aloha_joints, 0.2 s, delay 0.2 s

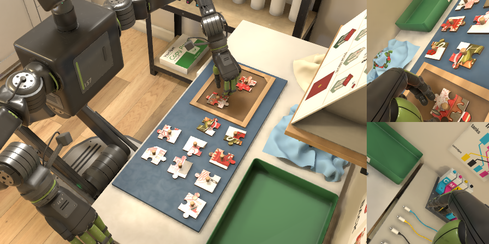R joints 79 79 -40 99 -98 94 -163, 441 -449 226, 0 0 -100, 100 0 0, 96, tips 15 -12 123, 21 106 124, 4 106 125, -13 107 122, -28 104 102. L joints 94 72 -91 123 76 -58 28, 442 234 59, 0 0 -100, -88 47 0, 26, tips 15 -26 125, 24 -67 125, 6 -67 126, -10 -41 66, -22 -40 59. Torso joints 280. Base. Camera 792 -642 1010, -32 55 -77, 86 50 0
[1.647, 1.249, -1.596, 2.149, 1.332, -1.012, 0.483, 0.27, 0.015, -0.026, 0.125, 0.024, -0.067, 0.125, 0.006, -0.067, 0.126, -0.010, -0.041, 0.066, -0.022, -0.040, 0.059, 1.372, 1.371, -0.696, 1.733, -1.711, 1.636, -2.852, 1.00, 0.015, -0.012, 0.123, 0.021, 0.106, 0.124, 0.004, 0.106, 0.125, -0.013, 0.107, 0.122, -0.028, 0.104, 0.102, 0.280, 0.000, 0.000, 0.000]

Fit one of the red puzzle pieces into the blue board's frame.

[1.641, 1.228, -1.610, 2.186, 1.284, -1.010, 0.552, 0.28, 0.015, -0.026, 0.125, 0.024, -0.068, 0.125, 0.006, -0.067, 0.126, -0.010, -0.041, 0.066, -0.021, -0.040, 0.059, 1.371, 1.371, -0.695, 1.734, -1.710, 1.635, -2.852, 1.00, 0.015, -0.012, 0.123, 0.021, 0.106, 0.124, 0.004, 0.106, 0.125, -0.013, 0.107, 0.122, -0.028, 0.104, 0.102, 0.280, 0.000, 0.000, 0.000]
